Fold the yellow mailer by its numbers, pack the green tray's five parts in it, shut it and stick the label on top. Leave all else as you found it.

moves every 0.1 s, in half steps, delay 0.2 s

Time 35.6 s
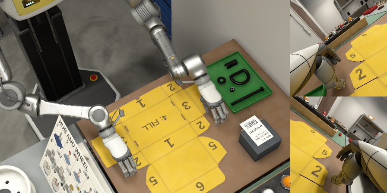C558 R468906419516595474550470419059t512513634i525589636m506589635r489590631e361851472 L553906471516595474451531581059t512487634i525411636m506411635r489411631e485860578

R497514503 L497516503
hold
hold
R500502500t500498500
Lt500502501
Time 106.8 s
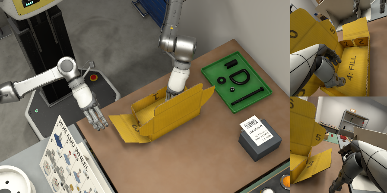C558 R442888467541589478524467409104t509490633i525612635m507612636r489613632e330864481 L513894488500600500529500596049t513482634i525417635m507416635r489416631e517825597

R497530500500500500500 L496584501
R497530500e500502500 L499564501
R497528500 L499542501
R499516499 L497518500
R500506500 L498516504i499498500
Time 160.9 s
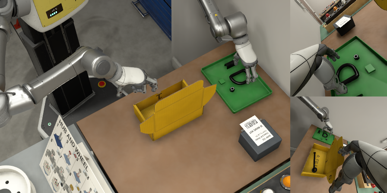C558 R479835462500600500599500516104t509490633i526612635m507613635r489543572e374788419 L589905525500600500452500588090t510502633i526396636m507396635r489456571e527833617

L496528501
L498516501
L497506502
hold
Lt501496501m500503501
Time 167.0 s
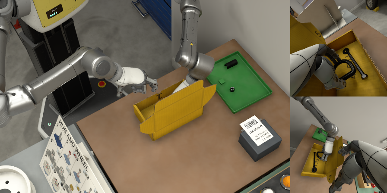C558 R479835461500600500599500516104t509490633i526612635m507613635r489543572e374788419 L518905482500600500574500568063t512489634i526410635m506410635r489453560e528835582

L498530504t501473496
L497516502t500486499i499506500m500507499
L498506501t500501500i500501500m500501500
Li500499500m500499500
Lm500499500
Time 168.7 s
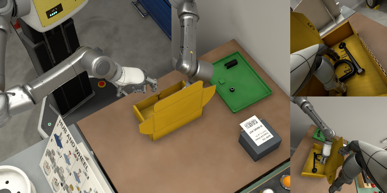C558 R479835462500600500599500516104t509490633i526612635m507613635r489543572e374788419 L519912482500600499573501568088t510500634i526398636m507394635r489456571e525838580

hold
L496478505t500501500i500499500m500500501
L496436508m500500501
L495402511m500502500
L494392516m500503500
L504412528501492502500t501496500i500502499m500502499
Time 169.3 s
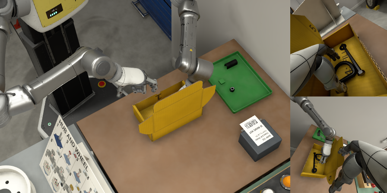C558 R479835461500600500599500516104t509490633i526612635m507613635r489543572e374788419 L518904483500600500573500568089t510500634i526398636m507394636r489457571e529833583

L525448538501482502500t501493500i500506500m500504500
L545480550501472502500t502490500i500509500m500507500
L558500555500466500500t502489500i500510500m500509500e508488567
L563508559500462500500t502489500i500511500m500510500e504490569
L563510559500462500500t502489500i500510500m500511500e501492567
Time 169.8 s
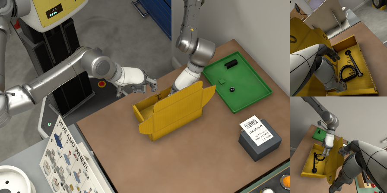C558 R479835461500600500599500516104t509490633i526612635m507613635r489543572e374788419 L524889492500600500563500578073t512492634i526405636m507401636r489457571e533827598

L562510558500462500500t502491500i500511500m500511500
L563510556500462500500t500498500i500505500m500511500
L563512559500462500500t500499500i500504500m500505500
L563510559500462500500t500498500i500502500m500505500
L562510558502462499500
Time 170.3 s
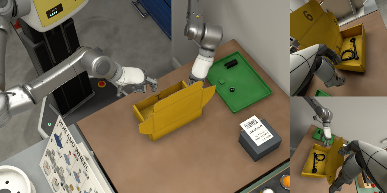C558 R479835462500600500599500516104t509490633i526612635m507613635r489543572e374788419 L540892507500600500533500594045t514480634i526419635m507418635r489457571e532825615

L562510558501462497500t500495499i500503499m500504499r500500499
L562512558501462497500t500501500i500501500m500501500r500499500
L562510558499462498500t500498500i500502500m500501500r500499500
L562510558500462500500t500501501i500499501m500499501r500500501
L562510558500462500500i500499500m500499500
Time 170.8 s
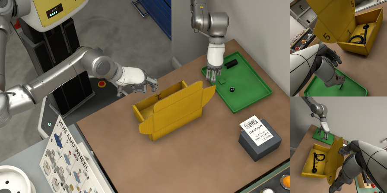C558 R479835462500600500599500516104t509490633i526612635m507613635r489543572e374788419 L556895522500600500500500600039t514477633i526422635m507422635r489456571e528824628

L561510556500464500500
L563508556501462497500
L562508558501462497500
L562510558502462499500
L547508546502470499500
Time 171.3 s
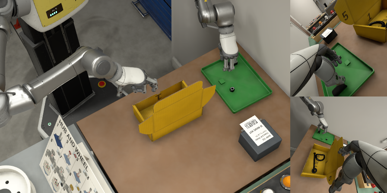C558 R479835462500600500599500516104t509490633i526612635m507613635r489543572e374788419 L573898537500600500467500594040t514477634i526422635m507421635r489456572e524824636

L523504523
hold
hold
L496496498
hold
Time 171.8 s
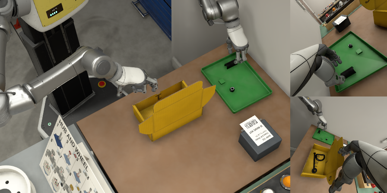C558 R479835462500600500599500516104t509490633i526612635m507613635r489543572e374788419 L581900545500600500452499587040t514477634i526422635m507421635r489456572e523826638

hold
L494496499
hold
hold
hold
L497520499500504500500t500497500i500501500m500501500r500500499
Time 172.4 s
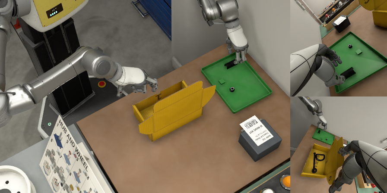C558 R479835462500600500599500516104t509490633i526612635m507613635r489543572e374788419 L581899544500600501452499588040t514477634i526422635m507421635r489456572e523826638

L496542498500506500500t501493499i500503500m500503499r500500498
L496548498499506498500t500498500i500501500m500501500r500500499
L498538497t500501500r500500501
L499526498r500500501
L498516497
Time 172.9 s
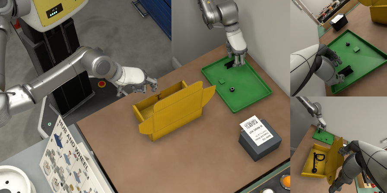C558 R479835462500600500599500516104t509490633i526612635m507613635r489543572e374788419 L581907544500600500455500589034t515473634i526423635m507423635r489456570e522830635

L499510496500500500500t500501500
L498508494
L499504496
hold
hold
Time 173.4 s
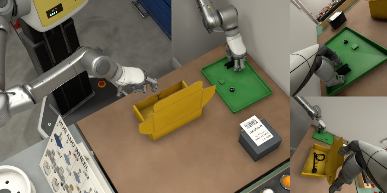C558 R479835462500600500599500516104t509490633i526612635m507613635r489543572e374788419 L581911543500600500455500589038t514477634i526423635m507423635r489456571e522832633

Lt500498500i500501500m500502500
Lt501494500i500505500m500505500
Lt501491500i500508500m500508500
Lt502488500i500510500m500510500
Lt502487500m500505500
Lt501494500i500505500m500505500
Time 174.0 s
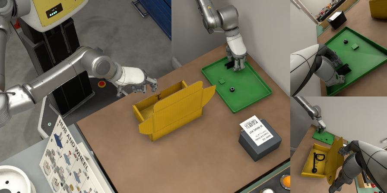C558 R479835462500600500599500516104t509490633i526612635m507613635r489543572e374788419 L581911543500600500455500589028t515474635i526429635m507429635r489456571e522832633

Lt501495498i499502499m500502499
Lt501487496i499505498m500506497r500500498
Lt502478493i498508497m499509496r500500497
Lt502476492i499509497m499509496r500500497
Lt502477493i499510497m499510496r500500497
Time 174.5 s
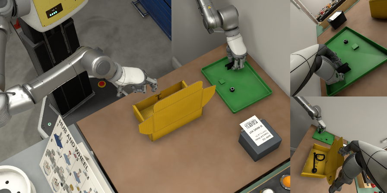C558 R479835462500600500599500516104t509490633i526612635m507613635r489543572e374788419 L581911543500600501455500589019t515469634i525434635m507434635r489456570e522832633

Lt502478493r500500497
Lt502478493i498510497r500500497
Lt502478493r500500497
Lt502478493r500499497
L496500501t502478493r500499497
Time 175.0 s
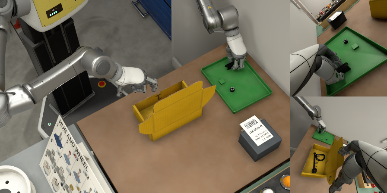C558 R479835462500600500599500516104t509490633i526612635m507613635r489543572e374788419 L581911543500600500455500589019t515469634i525434635m506434635r489456565e522832633

L496484501t502478493r500499497
L496464501t501478493r500499498
L493434497t501478493
L485420491500502500500t501478493r500498499
L460434471500514500500t501478493
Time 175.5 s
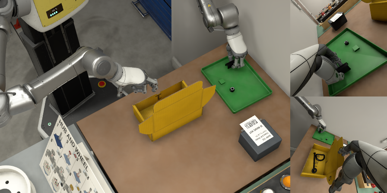C558 R479835462500600500599500516104t509490633i526612635m507613635r489543572e374788419 L581905542500600500455500589019t515468634i525434635m506434635r489455561e523829635

L434458450500528500500t501478493
L417478435500538500500t501478493
L411486429500540500500t501478493
L407488427499540503500t501478493
L405488428499540503500t501478493
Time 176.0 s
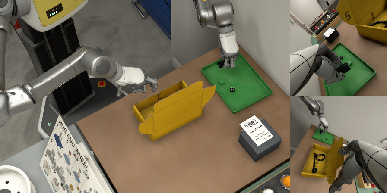C558 R479835462500600500599500516104t509490633i526612635m507613635r489543572e374788419 L566895530501600500477500597019t515468634i525434635m506434635r489453560e526825633

L403490429500540500500t500478493
L405488428500540500500t500478493
L405488428500540500500t500478493
L407488427498540501500t500478493
L405490428499540503500t500478493
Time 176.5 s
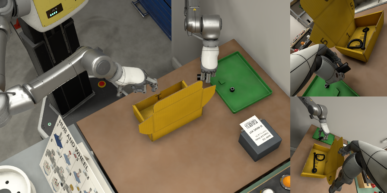C558 R479835462500600500599500516104t509490633i526612635m507613635r489543572e374788419 L543893511501600500512499599019t515468634i525434635m506434635r489453560e529827620

L405488428501540502500t500478493
L405486428500540500500t500478493
L406486430498540501500t500478493
L406488430498538501500t500478493
L408488429500538500500t500478493
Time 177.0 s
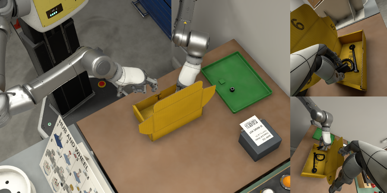C558 R479835461500600500599500516104t509490633i526612635m507613635r489543572e374788419 L519891492500600500546500589019t515468634i525434635m506434635r489453560e531831600

L408488429500540500500t499478493
L414488434500538500500t499478493
L442492459500524500500t499478493m500509496
L476494485t499478493
Lt499479493
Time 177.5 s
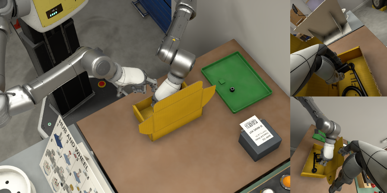C558 R479835461500600500599500516104t509490633i526612635m507613635r489543572e374788419 L499889475501600500571499570019t515468634i525433635m506434635r489453560e529832577

Lt499479493
Lt499478493
Lt499479493
L499500503t499479493
Lt499479493
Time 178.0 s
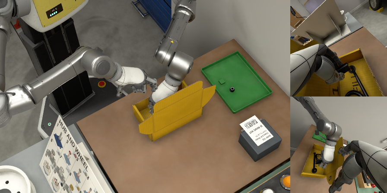C558 R479835461500600500599500516104t509490633i526612635m507613635r489543572e374788419 L499889475501600500571500570019t515468634i525434635m507434635r489453560e528832577

L501500504t499479493
Lt498479493
Lt498479493
Lt498479493
L501514494t498479493
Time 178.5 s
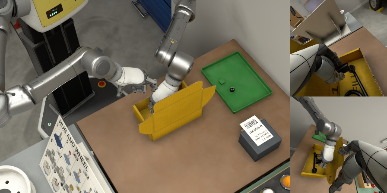C558 R479835461500600500599500516104t509490633i526612635m507613635r489543572e374788419 L499889475500600500571500570019t515468634i525434635m507434635r489453560e528832577

L507544486t498479493
L510568482t498479493
L510574482t498479493
L506566487t498479493
L502556496t498479493
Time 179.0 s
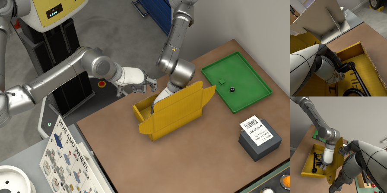C558 R479835461500600500599500516104t509490633i526612635m507613635r489543572e374788419 L501901471500600501571500570019t515468634i525434635m507434635r489453560e525836573

L498544501t498479493
L498532504t498479493
L498518501t499489497i499505498m500505498
L498506501t500499500i500500501m500501500
L499504503t500501500i500499500m500499500
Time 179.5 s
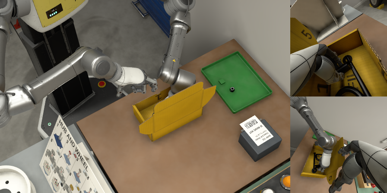C558 R479835461500600500599500516104t509490633i526612635m507613635r489543572e374787419 L501911471500600500571500570019t515469634i525434635m507434635r489453560e521841571

Li500499500m500499500
Li500499500m500499500
Lt500501500i500498500m500499500
Lt499505500i500494500m500494500
Li500492500m500494500r500502505
Lt499506500i500491500m500495500
Lr500501506
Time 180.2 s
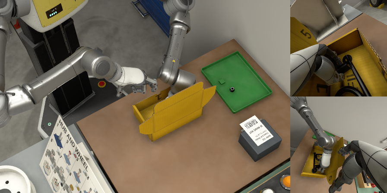C558 R479835461500600500599500516104t509490633i526612635m507613635r489543572e374788419 L501912471501600500571500570027t515472634i525429635m507428635r489454561e521841571

Lt499505500i501495500m500498500r500501506
Li501496501r500501505
Lt500500501i500500501r500501504
Lt500496500m500501500
Lt501487498i499504500m500505499r500500498
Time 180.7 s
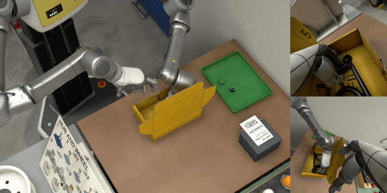C558 R479835461500600500599500516104t509490633i526612635m507613635r489543572e374788419 L502912471500600500571500570036t514476634i526423635m507425635r489456570e521841571

L498480504t502482496i499507498m500507498r500500497e509488499
L497440507t499504501i501500500m500497501r500500501e523472506
L496404512t498510502i501497501m500495501e533460514
L492412517i501496501e527464516
L494454513t499504500
